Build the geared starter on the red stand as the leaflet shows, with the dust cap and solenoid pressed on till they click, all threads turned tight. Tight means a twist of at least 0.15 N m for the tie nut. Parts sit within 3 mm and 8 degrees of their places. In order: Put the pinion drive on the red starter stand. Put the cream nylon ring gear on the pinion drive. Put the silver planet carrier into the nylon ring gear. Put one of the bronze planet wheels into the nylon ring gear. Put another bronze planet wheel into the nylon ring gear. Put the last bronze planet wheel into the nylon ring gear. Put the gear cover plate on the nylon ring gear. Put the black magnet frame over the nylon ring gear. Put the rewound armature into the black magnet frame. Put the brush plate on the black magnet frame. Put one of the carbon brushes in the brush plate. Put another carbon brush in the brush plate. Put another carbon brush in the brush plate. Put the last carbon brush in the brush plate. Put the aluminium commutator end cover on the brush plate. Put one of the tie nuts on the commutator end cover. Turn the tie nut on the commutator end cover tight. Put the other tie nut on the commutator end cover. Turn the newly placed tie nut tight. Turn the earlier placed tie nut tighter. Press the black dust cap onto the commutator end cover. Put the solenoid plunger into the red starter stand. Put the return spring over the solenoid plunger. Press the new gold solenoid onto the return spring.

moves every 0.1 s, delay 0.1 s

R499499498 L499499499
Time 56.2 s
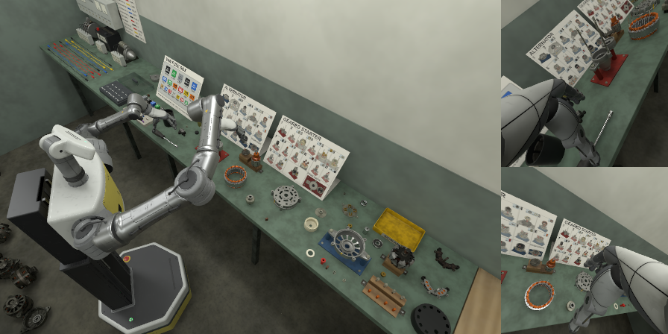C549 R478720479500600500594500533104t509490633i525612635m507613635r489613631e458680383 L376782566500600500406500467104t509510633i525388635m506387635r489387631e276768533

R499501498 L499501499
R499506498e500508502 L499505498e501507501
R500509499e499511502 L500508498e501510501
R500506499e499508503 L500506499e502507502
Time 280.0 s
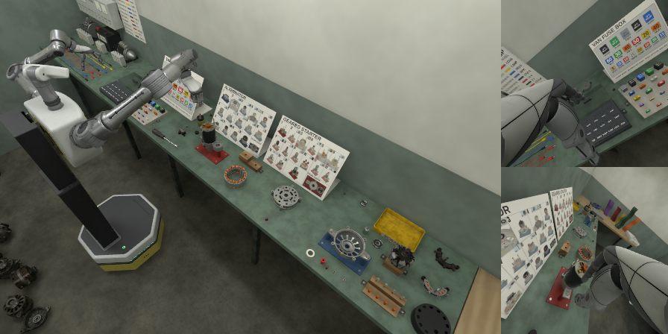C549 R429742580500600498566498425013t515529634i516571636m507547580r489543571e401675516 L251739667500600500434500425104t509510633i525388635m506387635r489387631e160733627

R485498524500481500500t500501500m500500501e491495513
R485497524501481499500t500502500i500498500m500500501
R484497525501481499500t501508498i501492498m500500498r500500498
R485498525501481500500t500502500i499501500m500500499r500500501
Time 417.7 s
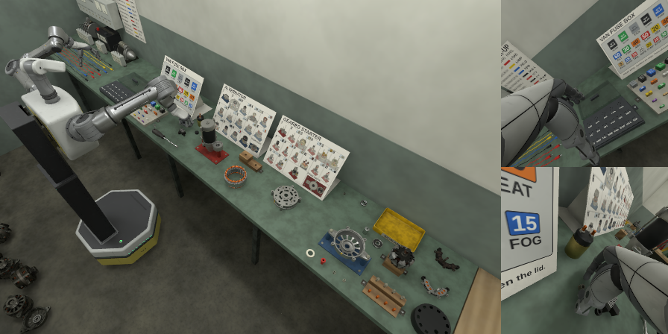C549 R399813608504600498594496465011t517532622i518570623m507547581r489543572e391706556 L243739678500600500433500425104t509510633i525388635m506387635r489387631e152733638

hold
R500500499
Rt500503500i500497500
Rt500504500i500495500
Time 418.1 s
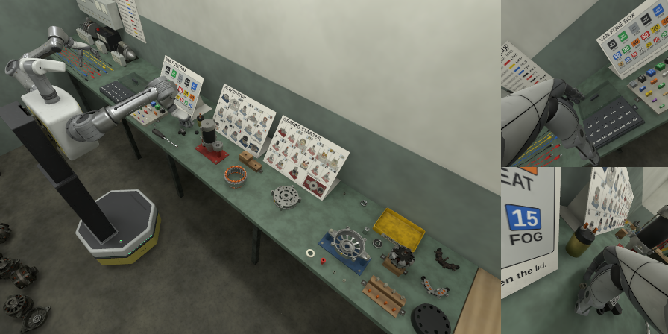C549 R399814608504600499594496465011t517532622i518570623m507547581r489543572e390707557 L243739678500600500433500425104t509510633i525388635m506387635r489387631e152733638

hold
Rt501504500i501495500
Rt501504500i501495500
hold
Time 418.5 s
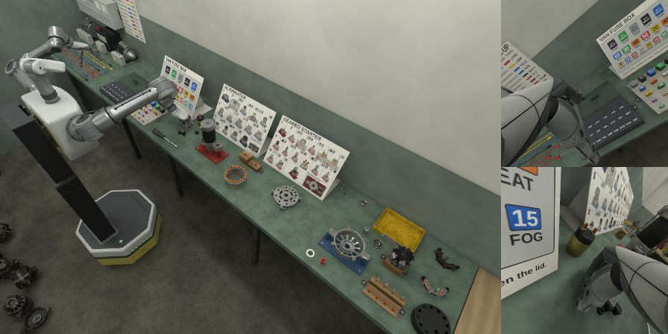C549 R399814608504600499594495465003t517537622i519565623m507547580r489543572e390707557 L243739678500600500433500425104t509510633i525388635m506387635r489387631e152733638

Rt501504500i500496500
Rt500500501i499500500
Rt500502499i500497499m500500498r500500498
Rt500504498i501496498m500500496r500500497
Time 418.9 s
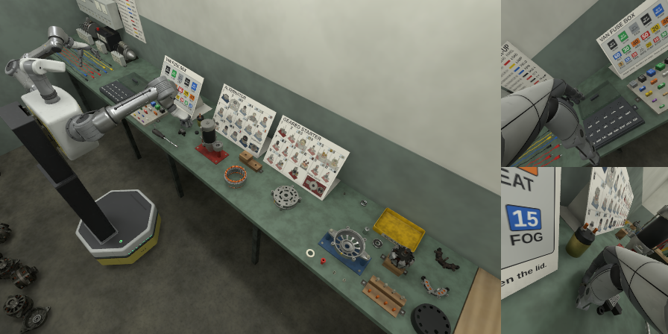C549 R399814608504600499594495465000t518539622i519563624m507547580r489543572e390707557 L243739678500600500433500425104t509510633i525388635m506387635r489387631e152733638

Rt500505498i501495498r500500497
Rt500505499m500500496r500500497
Rt500505499m500500497r500500497
Rt500505499m500500497r500500497
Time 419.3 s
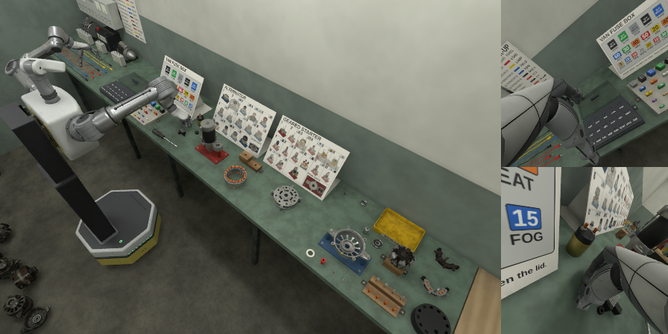C549 R399814608504600499594495465000t518539622i519562623m507547575r489543568e390707557 L243739678500600500433500425104t509510633i525388635m506387635r489387631e152733638

Rm500500497r500500497
hold
Rt500504498m500501497r500501498
R500492498
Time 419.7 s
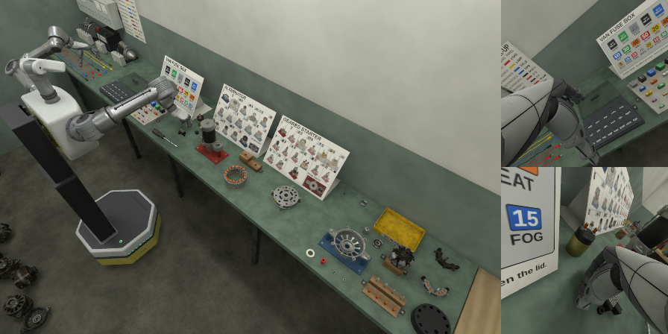C549 R399814608504600499594496465000t518539622i519562623m507547572r489543564e390707557 L243739678500600500433500425104t509510633i525388635m506387635r489387631e152733638

R500478498500498500500
R499468498500493500500r500501498
R497466497500487501500
R496468496500484501500
